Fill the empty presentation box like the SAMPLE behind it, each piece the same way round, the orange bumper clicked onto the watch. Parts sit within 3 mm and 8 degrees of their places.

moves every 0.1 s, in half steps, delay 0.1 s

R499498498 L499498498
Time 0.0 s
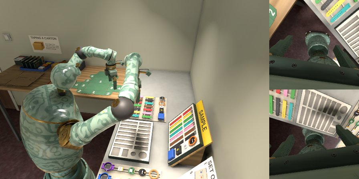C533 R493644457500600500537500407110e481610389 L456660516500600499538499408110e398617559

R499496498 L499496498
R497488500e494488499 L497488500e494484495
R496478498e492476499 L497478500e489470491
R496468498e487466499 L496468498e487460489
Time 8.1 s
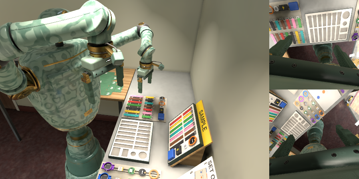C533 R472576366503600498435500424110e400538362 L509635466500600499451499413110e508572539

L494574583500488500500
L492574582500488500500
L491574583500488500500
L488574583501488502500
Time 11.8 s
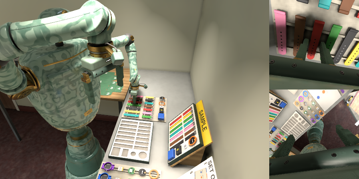C533 R472576366503600498435500424110e400538361 L495715538500600500483500402031e483598574

L500500500499500498487
hold
L500498500500500500500
hold
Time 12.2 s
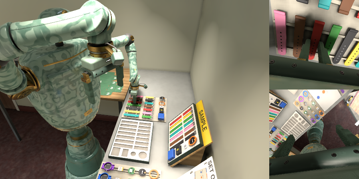C533 R472576366503600498435500424110e400538361 L496715538501600499483499402021e483598574

L500500500500500500496
hold
hold
L500486500500500500490
L500472497
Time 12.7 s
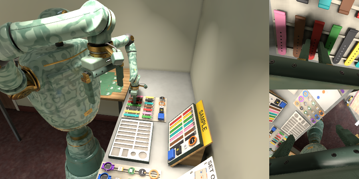C533 R472576366503600498435500424110e400538361 L496715538501600499483500401021e483598574

L499458486
L499448468
L501448440
L504454416
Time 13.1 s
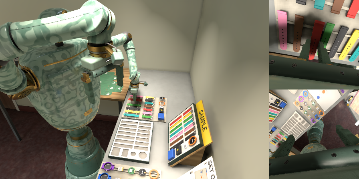C533 R472576366503600498435500424110e400538361 L496707534501600499483500401021e478595577

L503464402
L502472397
L497480396
L491484395500500500500
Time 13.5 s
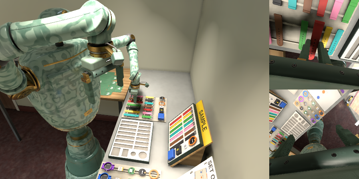C533 R472576366503600498435500424110e400538361 L496698515501600500483500401021e487599571

L481490395
L471498398
L464510402
L463522414
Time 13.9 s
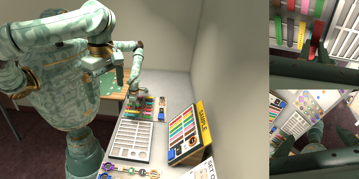C533 R472576366503600498435500424110e400538362 L493696492501600500483500401021e501606555

L469536436
L480544462
L489540485
L496530498
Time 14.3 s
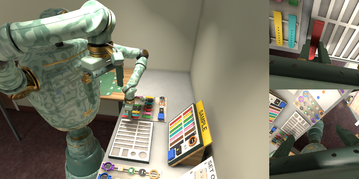C533 R472576366503600498435500424110e400538362 L486704478501600500483500401021e508615539

L500516500
L500504500
hold
hold
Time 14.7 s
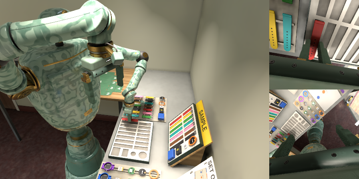C533 R472576366503600498435500424110e400538362 L486708477500600499483499401021e507618537

L498508501
L497516500
L496516498
L497512500
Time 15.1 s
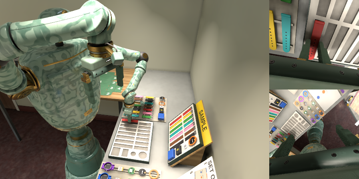C533 R472576366503600498435500424110e400538361 L486710477500600499483500401021e507619537

hold
hold
hold
hold
L499506498
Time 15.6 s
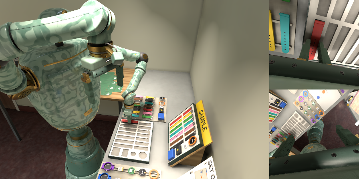C533 R472576366503600498435500424110e400538361 L485711477500600499483499401021e507620536

L499514498
L499514498
L500508500
hold
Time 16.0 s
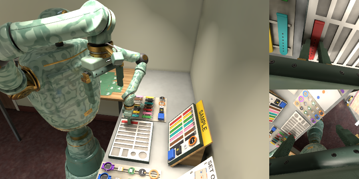C533 R472576366503600498435500424110e400538361 L485714477500600499483500401021e507621536

hold
hold
L498500501500500500510
hold
hold
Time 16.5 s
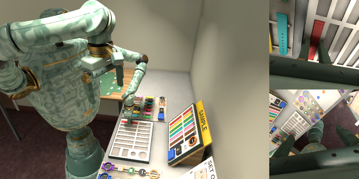C533 R472576366503600498435500424110e400538361 L485714477500600499483499401022e507621536

L500498500
hold
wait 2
L498490501
L499480506
